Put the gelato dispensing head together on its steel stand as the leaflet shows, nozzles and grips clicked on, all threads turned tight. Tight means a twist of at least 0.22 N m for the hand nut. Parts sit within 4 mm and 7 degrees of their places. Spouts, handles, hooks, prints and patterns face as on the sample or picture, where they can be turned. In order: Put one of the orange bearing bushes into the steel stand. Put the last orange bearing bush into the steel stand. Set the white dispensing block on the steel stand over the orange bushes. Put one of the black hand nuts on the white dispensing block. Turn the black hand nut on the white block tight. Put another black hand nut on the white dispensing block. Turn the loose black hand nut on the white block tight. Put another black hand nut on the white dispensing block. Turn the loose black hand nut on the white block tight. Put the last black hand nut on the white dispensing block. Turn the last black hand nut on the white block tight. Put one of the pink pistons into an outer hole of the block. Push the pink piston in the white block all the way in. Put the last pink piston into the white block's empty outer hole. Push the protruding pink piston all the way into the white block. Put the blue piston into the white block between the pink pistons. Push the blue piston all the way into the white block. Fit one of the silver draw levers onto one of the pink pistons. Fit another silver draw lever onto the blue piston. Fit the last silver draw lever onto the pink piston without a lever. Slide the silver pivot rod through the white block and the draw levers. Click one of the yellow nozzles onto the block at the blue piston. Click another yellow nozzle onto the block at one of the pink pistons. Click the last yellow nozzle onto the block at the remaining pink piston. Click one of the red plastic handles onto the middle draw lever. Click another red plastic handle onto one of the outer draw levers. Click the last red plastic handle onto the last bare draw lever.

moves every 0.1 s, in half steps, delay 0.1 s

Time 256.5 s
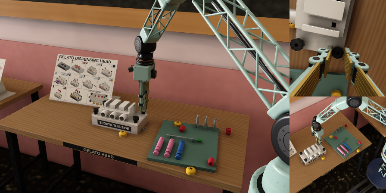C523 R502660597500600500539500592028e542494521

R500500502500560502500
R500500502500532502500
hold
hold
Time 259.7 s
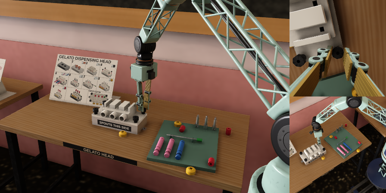C523 R501660597500600500571500570028e541495521

hold
hold
R500500500500500500500
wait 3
R500500502500496500510
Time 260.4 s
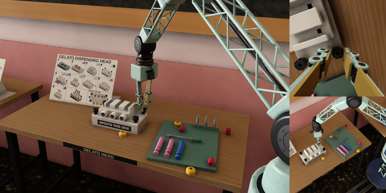C523 R501660597500600500575500566028e542495521

R500500504502490500508
R500500504502468500500
R500500502500442500500
R500500500500426500500
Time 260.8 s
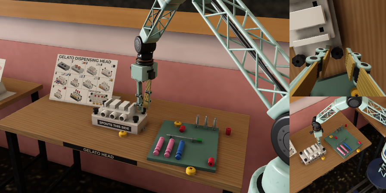C523 R501660598500600500557500582037e542495521

R500500500500420500500
R500500500500418500500
R500500500500418500500
R500500500502418500500
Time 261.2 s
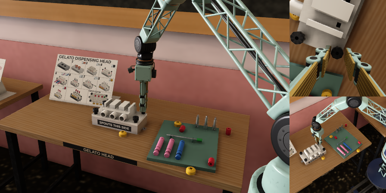C523 R501660598500600500499500600037e542495522

R500500500502418500500
R500500500500420500500
R500500500500424500500
R500500500500430500486
